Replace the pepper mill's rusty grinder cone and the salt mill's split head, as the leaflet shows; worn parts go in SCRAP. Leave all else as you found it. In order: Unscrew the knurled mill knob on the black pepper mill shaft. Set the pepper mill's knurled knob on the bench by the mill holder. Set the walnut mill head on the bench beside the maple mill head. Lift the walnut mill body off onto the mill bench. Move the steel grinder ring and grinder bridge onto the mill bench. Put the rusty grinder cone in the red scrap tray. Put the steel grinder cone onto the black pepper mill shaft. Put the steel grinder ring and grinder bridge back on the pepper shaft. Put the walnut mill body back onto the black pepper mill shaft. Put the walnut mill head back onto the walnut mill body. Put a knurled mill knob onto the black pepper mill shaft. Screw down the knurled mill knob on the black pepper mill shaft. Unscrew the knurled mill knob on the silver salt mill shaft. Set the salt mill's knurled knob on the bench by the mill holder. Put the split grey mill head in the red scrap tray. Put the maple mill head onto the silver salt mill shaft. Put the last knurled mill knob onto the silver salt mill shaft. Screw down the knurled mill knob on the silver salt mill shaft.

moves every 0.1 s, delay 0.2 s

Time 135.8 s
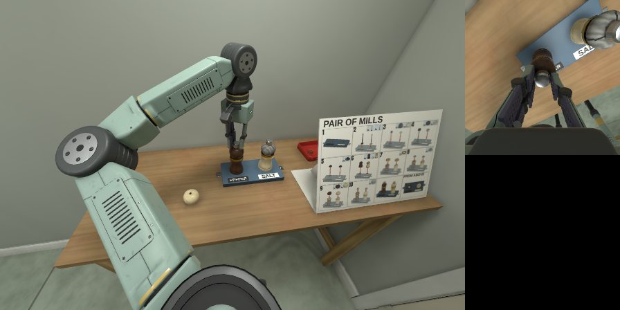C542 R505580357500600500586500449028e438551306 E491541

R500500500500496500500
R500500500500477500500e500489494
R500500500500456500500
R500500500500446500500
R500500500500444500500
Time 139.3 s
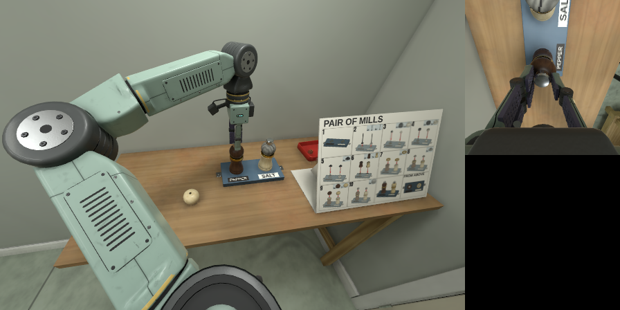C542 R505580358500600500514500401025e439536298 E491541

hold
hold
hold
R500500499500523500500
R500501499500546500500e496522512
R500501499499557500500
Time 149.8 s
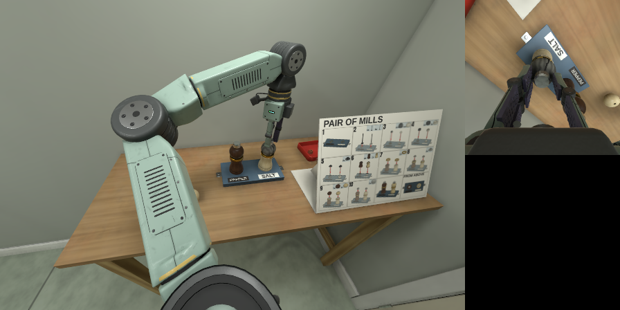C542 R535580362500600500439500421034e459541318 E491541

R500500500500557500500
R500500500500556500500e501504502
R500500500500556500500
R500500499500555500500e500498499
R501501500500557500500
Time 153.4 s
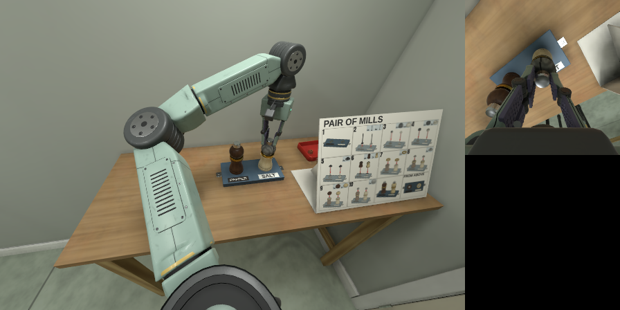C542 R535580362500600500592500462024e459548321 E491541

R500500500500444500500
R500500500500444500500e500489494
R500500500500443500500e500495497
R499500500499444500500e500500500
R499500500500444500500e500500500
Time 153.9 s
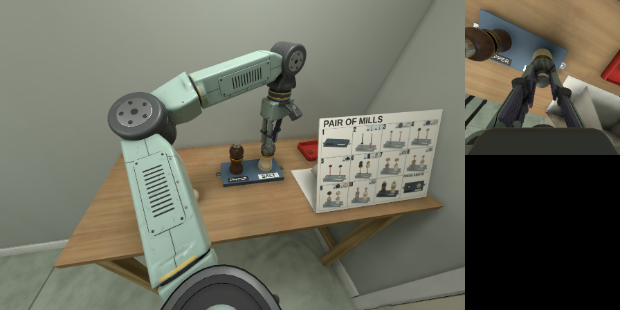C542 R535580362500600500579500561024e459540317 E491541

R499500500500443500500e500501500
R499500499500442500500e500499500
R500500499500444500500e500503502
R499500499499444500500e500500500
R499500499499443500500e500502501
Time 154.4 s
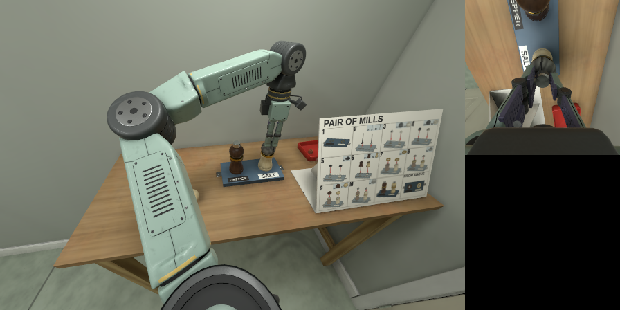C542 R535580362500600500486500599024e459539316 E491541

R500500499500445500500e500498499
R500500499500443500500e500502501
R500500499499443500500e500499499
R500500499499444500500e500502501
R500500499500444500500e500498499
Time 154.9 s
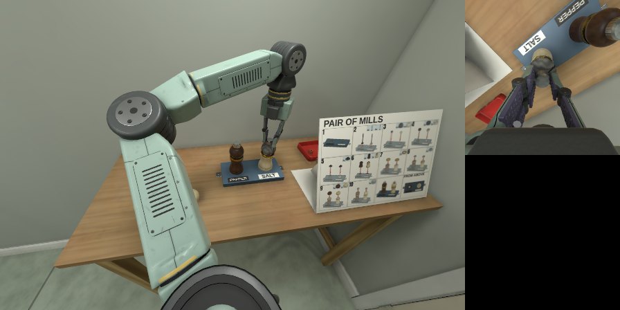C542 R535580362500600501408500538024e459539317 E491541

R500500499500444500500e500502501
R500500499500444500500e500499499
R500500499499443500500e500502501
R500500499500444500500e500498499
R501500499500444500500e500501501
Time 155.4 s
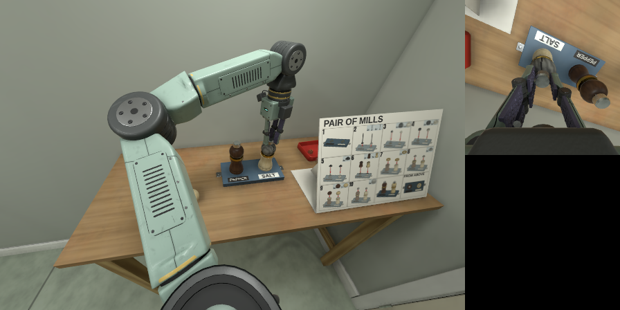C542 R535580362500600500420500440024e459539316 E491541

R500500499500447500510e500499500
R500500499500466499500
R500500500
R500500501500498500500
R500500501500504500500
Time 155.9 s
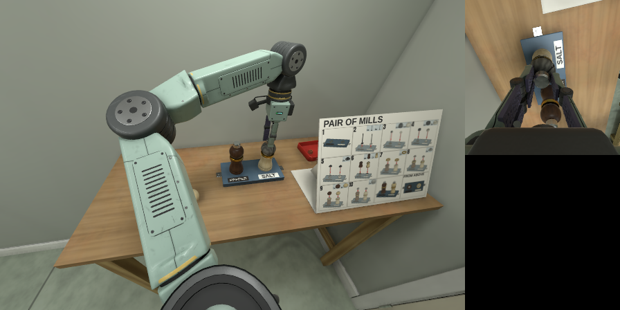C542 R535580362500600500498500400031e459539316 E491541

R500499500500523500500
R500499499500544500500
R500500500500555500500
R501501500500557500500e502520511
R500501500500556500500
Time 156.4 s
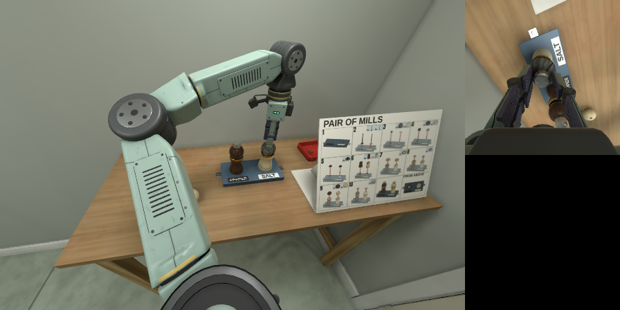C542 R535580362500600500468500405034e459541317 E491541

R500501500500557501500
R500500500500557501500e502502502
R501500500500556500500
R500499500500556500500e499497498
R500500500500556500500
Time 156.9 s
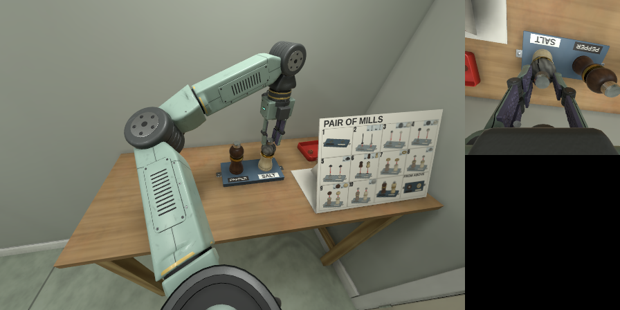C542 R535580362500600500402500481034e460548321 E491541

R500500500500556500500e500498499
R500501500500556500500e499499499
R499500500500555500500e499501500
R500500500500556500500e499499499
R500500500500557500500
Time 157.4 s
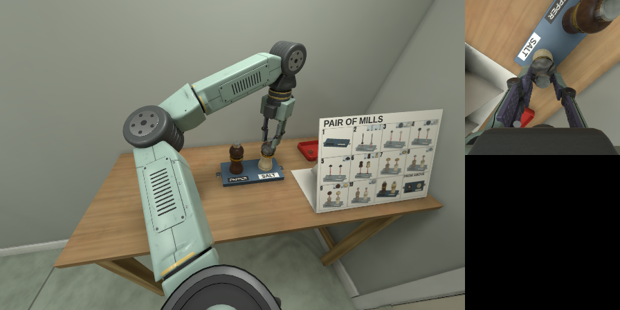C542 R535580362500600500434500575034e460548321 E491541

R500500500500557500500e500498499
R500500500500555500500
R500499500500555500500e500498499
R501500500500557500500e500498499
R500500500500557500500e499496498
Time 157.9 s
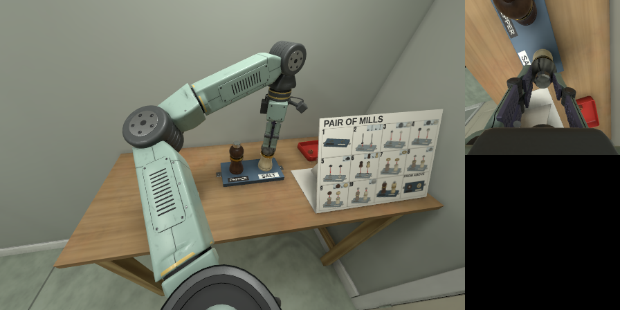C542 R535580362500600500531500595034e459548321 E491541

R500500500500557500500e499499499
R500500500500557500500e500502501
R500500500500555500500e500499500
R500500500500556500500
R500500500500557500500e501501501
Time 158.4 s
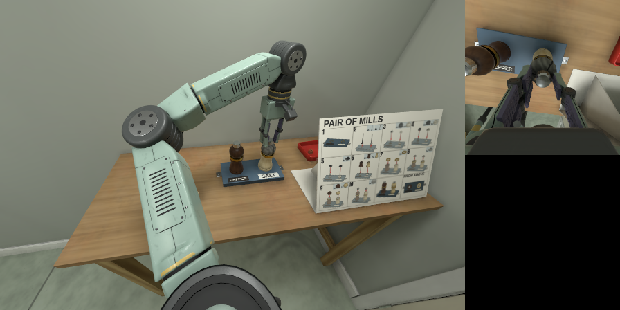C542 R535580362500600500598500520034e459548321 E491541

R500501500500552500500e500498499
R500500500500533500500
R500500500500513500500
R500500500
R500500500500500500482
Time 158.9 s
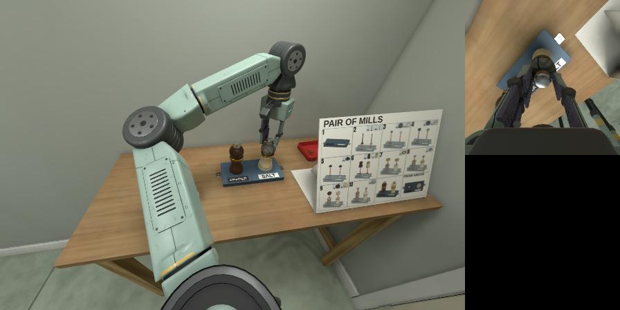C542 R535580362500600500578500438034e459548321 E491541

hold
hold
hold
hold
hold
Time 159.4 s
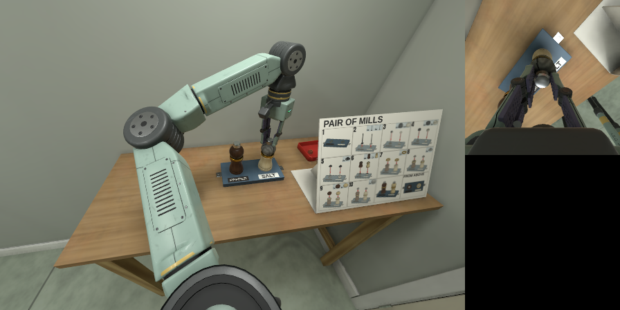C542 R535580362500600500575500434025e459549321 E491541

hold
hold
R500500500500477500500
R500500500500453500490
R500500500500444500500
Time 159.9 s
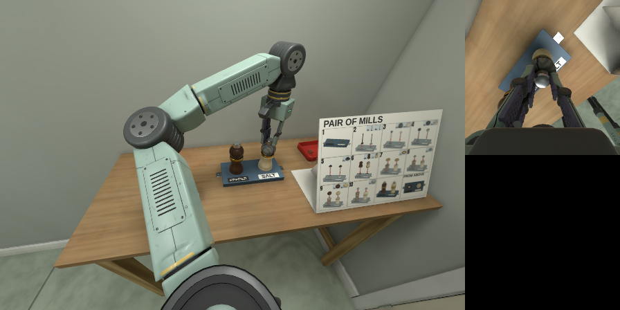C542 R535580362500600500575500434024e459549321 E491541

R500500500500443500500e500480490
R500500500500444500500
R500500500500444500500e501492496
R500500500500443500500e501496498
R499500500499444500500e500501501
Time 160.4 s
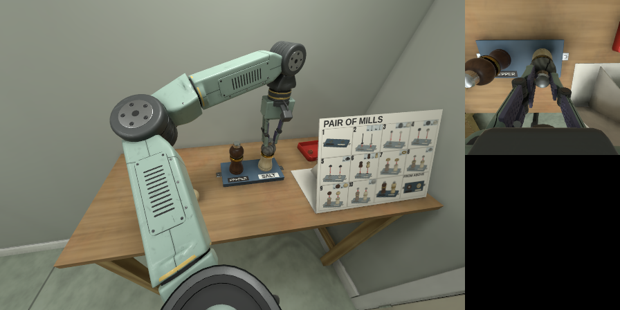C542 R535580362500600500597500523024e459540317 E491541

R499500500500443500500e500499499
R499500500500444500500e500502501
R499500499500443500500
R500500499499444500500e500501501
R499500499499445500500e501500501
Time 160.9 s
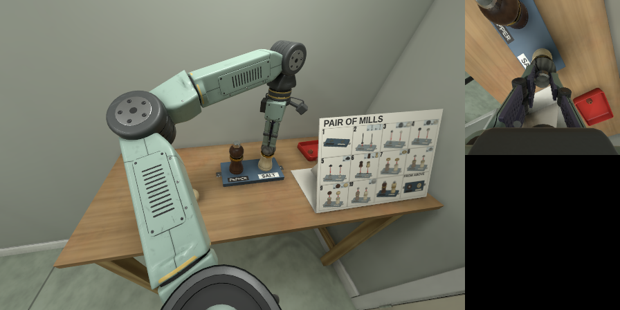C542 R535580362500600501528499596024e459539317 E491541

R499500499499444500500e500503502
R500500499499443500500e500499499
R500500499499444500500e501501501
R500500499500444500500e500502501
R500500499499443500500e500504502
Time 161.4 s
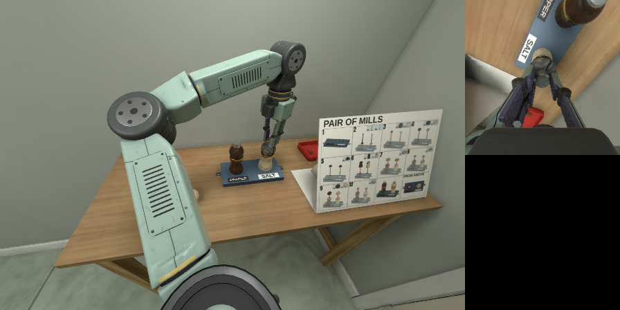C542 R535580362500600500431500573024e459539316 E491541

R500500499499444500500e500500500
R500500499500443500500e500501501
R500500499500443500500e499499499
R500500499500444500500e500501500
R500500499500444500500e500499499
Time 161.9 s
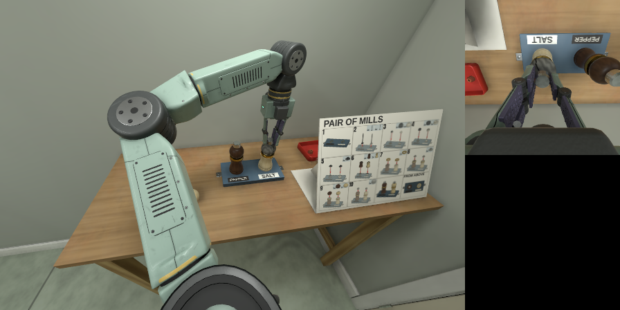C542 R535580362500600500403500477024e459539317 E491541

R500500499500444499500e500501501
R500500499500443499500
R501500499500447500510e501489494
R501500500500467500500
R500500500500487500500
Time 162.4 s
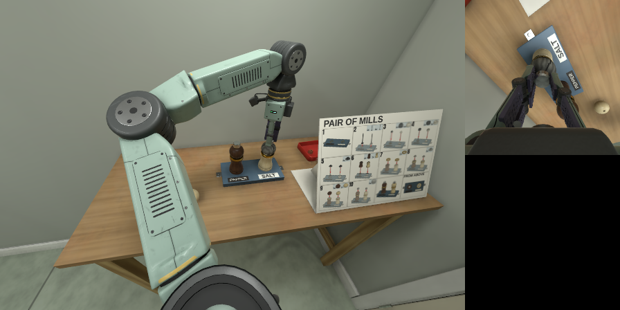C542 R535580362500600500471500404024e459538316 E491541

hold
R500499500500504500500
R500499500500524500500
R500500500500544500500
R500501500500554500500
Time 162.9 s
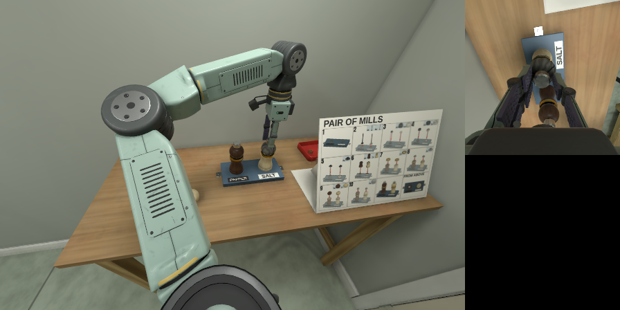C542 R535580362500600500498500400034e460536315 E491541

R500501500500556500500
R501500500500557500500
R500500500500556500500e502519510
R500500500500557500500
R500501500500557500500e501503502
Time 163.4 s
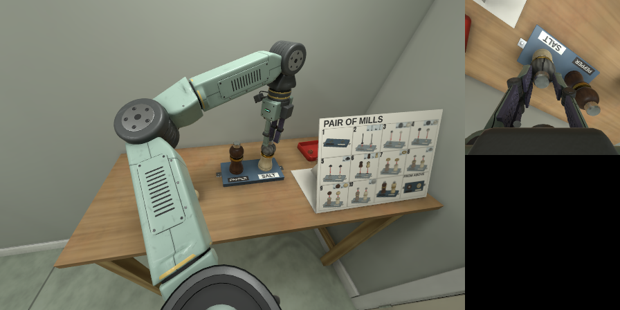C542 R535580362500600500419500442034e459544319 E491541

R500500500500556500500
R500499500500556500500e500497499
R500501500500556500500
R500500500500557500500e500498499
R500500500500558500500e500498499
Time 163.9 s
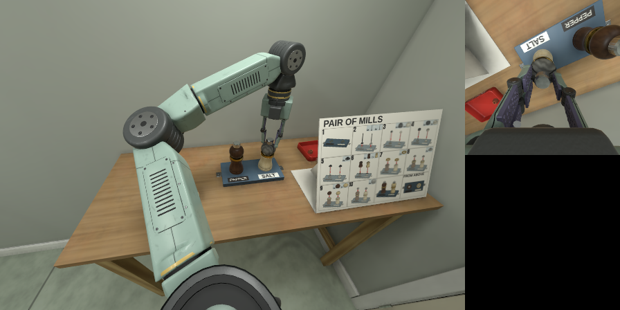C542 R535580362500600500405500531034e459548321 E491541

R500499500501556500500e500501500
R500500500501556500500e500500500
R500501500500556500500
R500500500500556500500e500497499
R500500500500557500500
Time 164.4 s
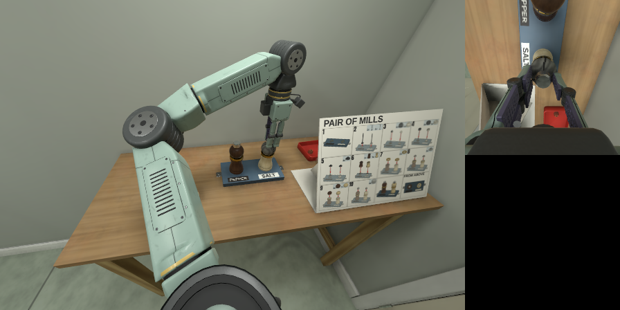C542 R535580362500600500491500600034e459548321 E491541

R500499500500556500500e500498499
R501501500500557500500e501499500
R500500500500556500500e500502501
R500500500500556500500e500499500
R500500500500556500500
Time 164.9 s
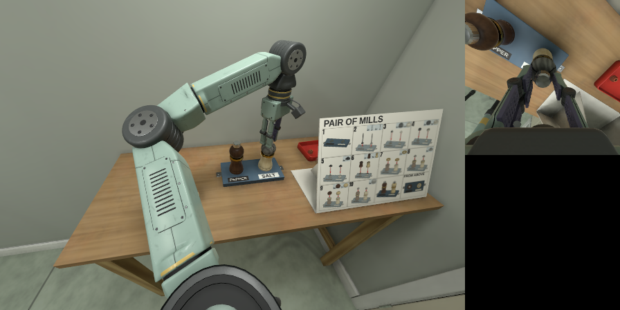C542 R535580362500600500581500558034e459548321 E491541

R500500500500556500500e500498499
R500500500500557500500
R499499500500552500500e501506503
R500500500500533500500
hold
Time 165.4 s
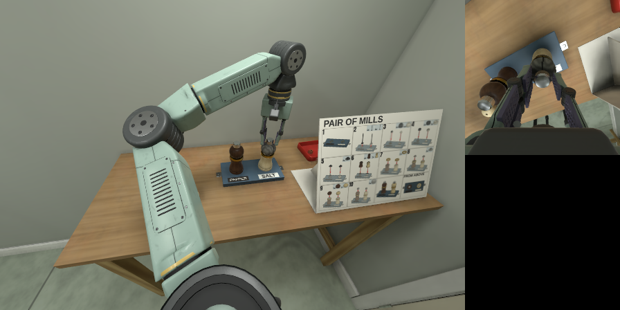C542 R535580362500600500591500459034e460549321 E491541

hold
R500500500500500500482
hold
hold
hold
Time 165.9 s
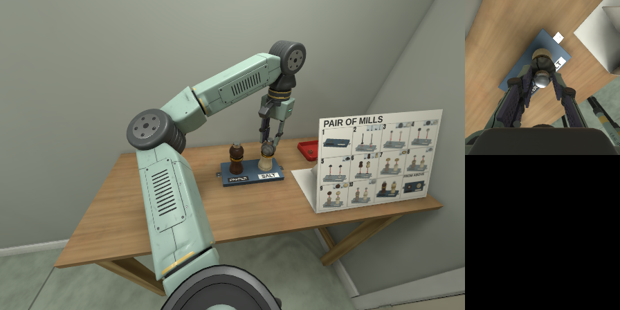C542 R535580362500600500575500434032e460550322 E491541

hold
hold
hold
hold
R500500500500477500500
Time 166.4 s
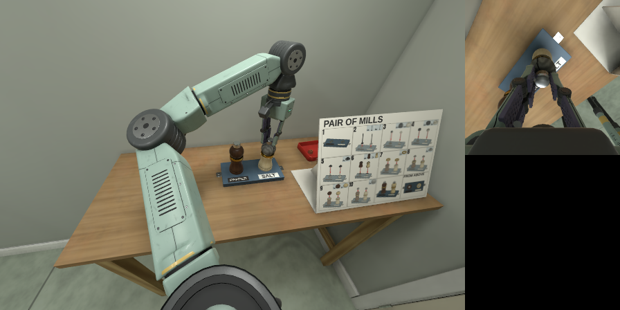C542 R535580362500600500575500434024e460550322 E491541

R500500500500453500500
R500500500500445500500
R500500500500444500500
R500500500500444500500
R500500500500443500500e500479489
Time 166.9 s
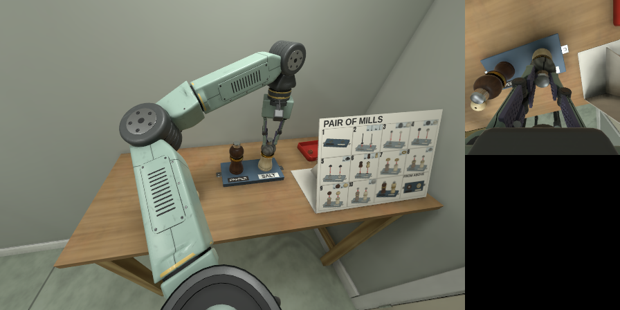C542 R535580362500600500600500492024e459546320 E491541

R500500500500444500500e501487493
R499500500500444500500e500495497
R499500500499443500500e500500500
R499500500499444500500e501499500
R499500499500443501500e501500501
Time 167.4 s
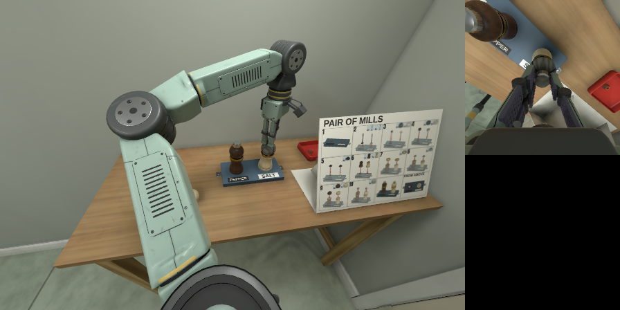C542 R535580362501600500557499582024e459539316 E491541

R499500499500444501500e500500500
R499500499499444500500e500504502
R499500499499444500500e500500500
R499500499499444500500e500501501
R500500499499443500500e500498499
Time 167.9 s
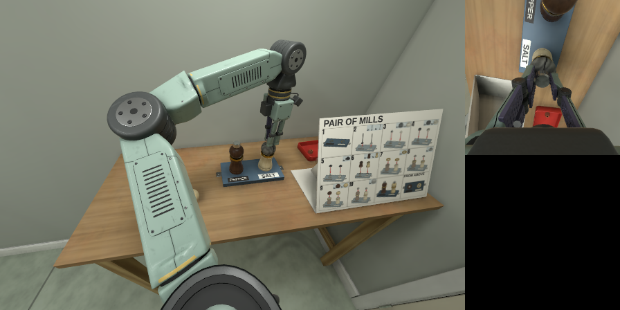C542 R535579362500600501458500591024e459539317 E491541

R500500499499444500500e501502501
R500500499499444500500e501499500
R500500499499444500500e500502501
R500500499500443500500e500498499
R500500499500444500500e500502501
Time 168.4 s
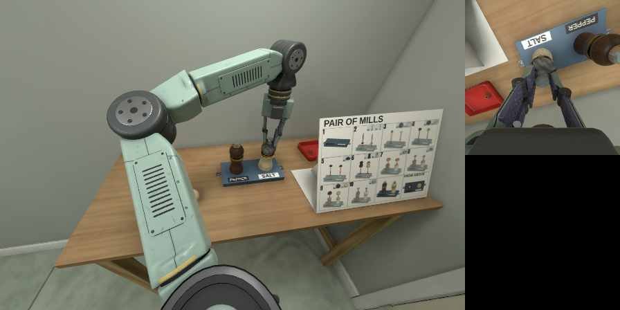C542 R535580362500600500400500508024e459539316 E491541

R500500499499443500500e500499499
R500500499499444500500e500502501
R500500499500443500500e500498499
R501500499500444500500e500501501
R501500499500447500510e500499499
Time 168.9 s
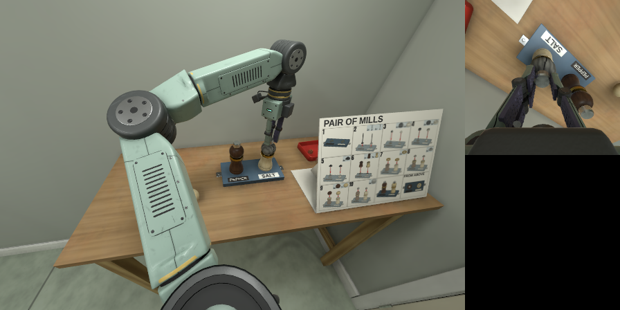C542 R535579362500600500442500418024e459539316 E491541

R501500499500467500500
R500500500
hold
R500500501500504499500
R500500500500523499500
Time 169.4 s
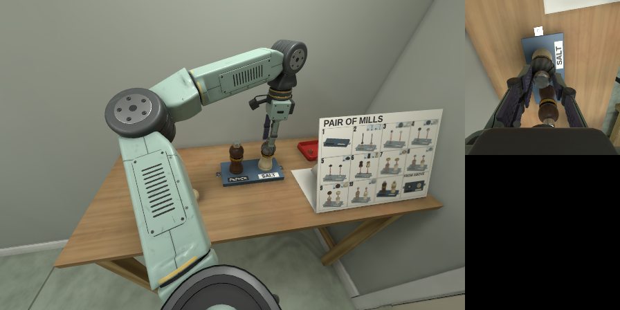C542 R535579362500600500500500400034e460538316 E491541

R500500500500544500500
R500500500500554501500
R500500500500557500500
R500501500500556500500e501519510
R500500500500556500500
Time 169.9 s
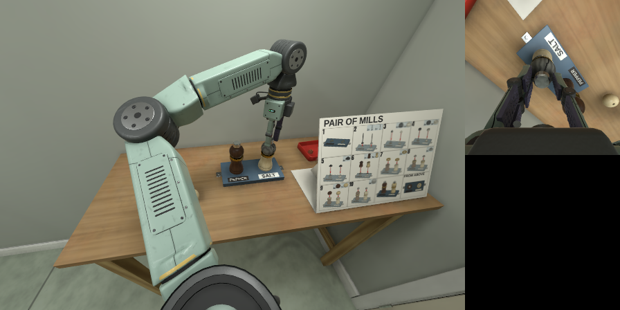C542 R535579362500600500448500414034e459542318 E491541

R500500500500555500500e501503502
R500500500500556500500
R500500500500557500500e500497499
R500501500500556500500
R500500500501556500500e499498499
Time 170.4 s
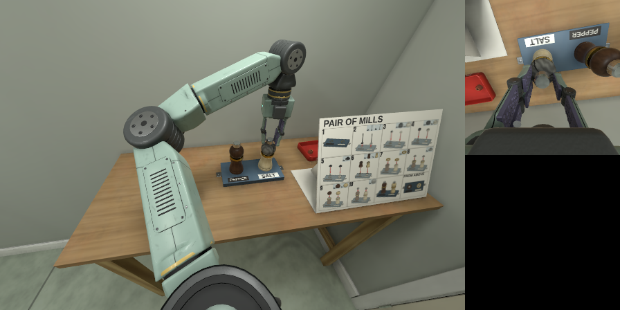C542 R535579362500600500401500512034e460548321 E491541

R500500500500556500500e500498499
R500499500500556500500e500501500
R500500500500555500500e500499499
R500500500500556500500
R500500500500557500500e499498499
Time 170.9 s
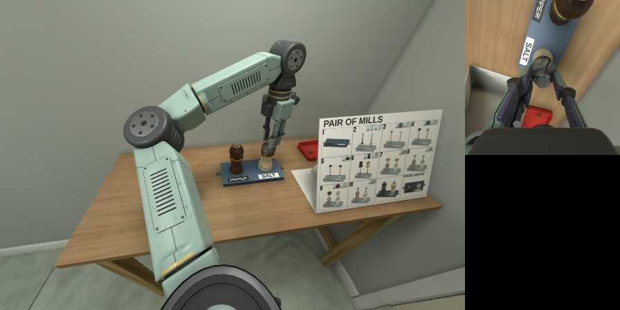C542 R535580362500600500460500592034e460548321 E491541

R500501500500556500500
R500500500500556500500e499499499
R500500500500557500500e500499499
R500499500500556500500e500500500
R500500500500556500500e499499499
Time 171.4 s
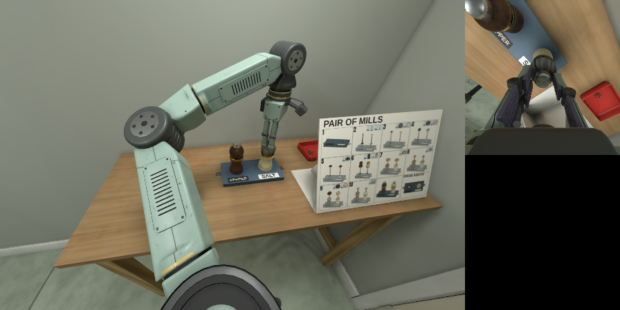C542 R535580362500600500551500586034e460549321 E491541

R500500500500557500500e499499499
R500500500500556500500e499497498
R500500500500556500500
R500500500500557500500e501506503
R500501500500553500500e500500500
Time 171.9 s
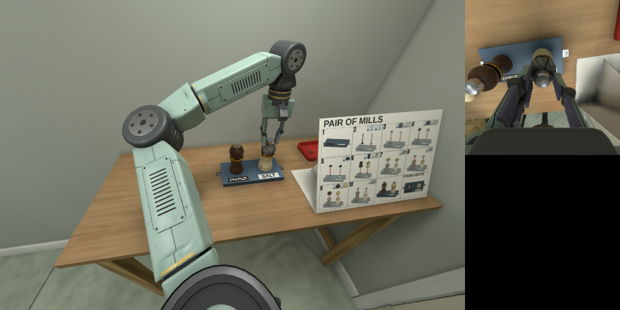C542 R535580362500600500599500490034e460548321 E491541

R500500500500534500500
hold
hold
R500500500500500500482
hold
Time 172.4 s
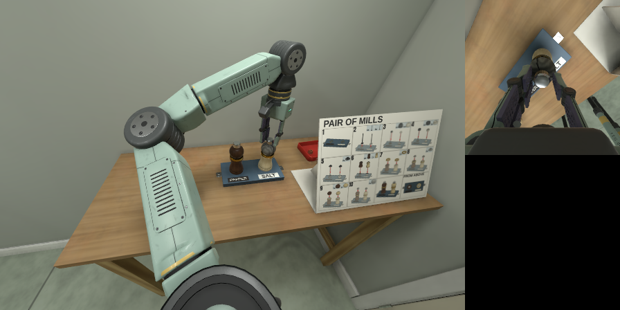C542 R535580362500600500575500434034e460549321 E491541

hold
hold
hold
hold
hold
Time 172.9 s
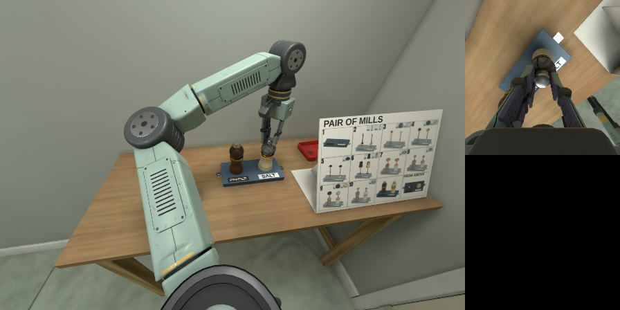C542 R535580362500600500575500434024e460549321 E491541

hold
R500500500500477500500
R500500500500453500500e499483492
R500500500500445500500
R500500500500444500500
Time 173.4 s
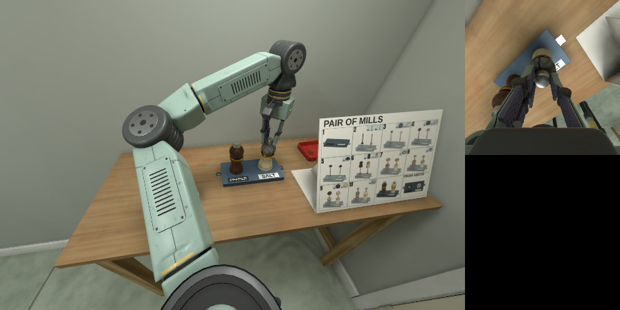C542 R535580362500600500588500453024e460548321 E491541

R500500500500444500500
R500499500500443500500e501492496
R500499500500444500500
R499499500500444500500e500500500
R499499500500443500500
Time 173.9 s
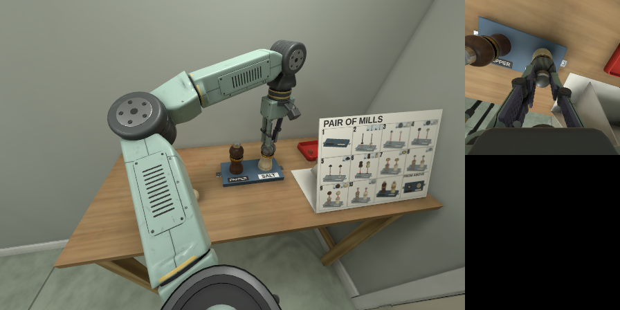C542 R535579362500600500585500552024e459539317 E491541

R499499500499444500500e501502502
R499499499500443500500e501500501
R499499499500445500500e500502501
R499499499499444500500e501500501
R499499499499444500500e501502502
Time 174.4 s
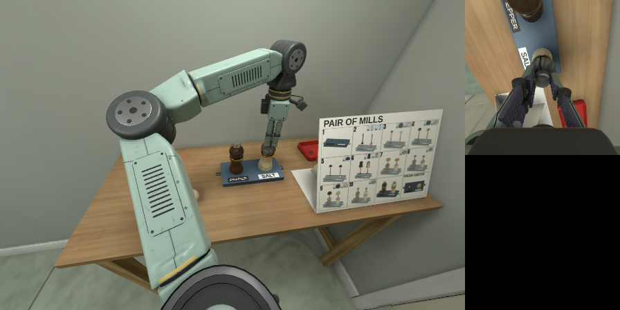C542 R535579362500600501497499600024e459539316 E491541

R499499499499443500500e501499500
R500499499499444500500e501501501
R500499499499445500500e501499500
R500498499499443500500e500501501
R500498499500443500500e501499500
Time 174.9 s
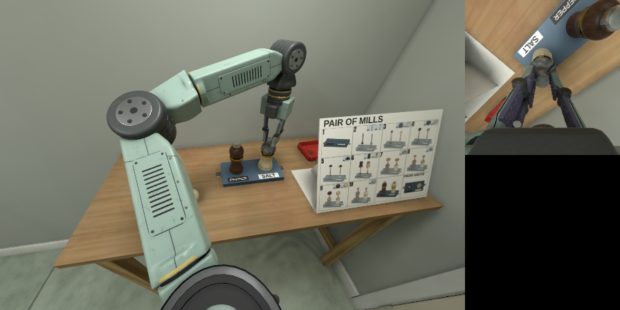C542 R535579362500600500413500549024e459539316 E491541

R500498499500443500500e500501500
R500498499500444500500e500499499
R500498499500443500500e500500500
R500498499500443500500e500498499
R500500499499444499500e499501500
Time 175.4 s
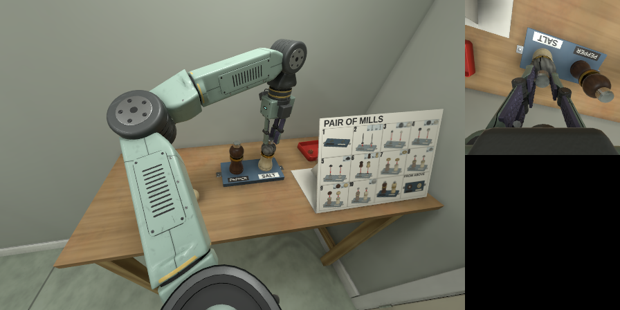C542 R535579362500600500414500448024e459539316 E491541

R500500500499444500500
R500500500500448500500e501493496
R501499500501467500500
R500500500
hold
